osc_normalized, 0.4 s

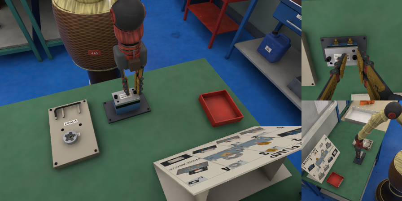R 512 174 101, 2 1 -100, -26 96 1, 27. Base. Camera 954 165 619, -59 11 -80, 11 99 5

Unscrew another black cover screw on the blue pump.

[0.103, 0.079, 0.012, 0.000, 0.000, 0.000, 0.61, 0.000, -0.002, -0.003]
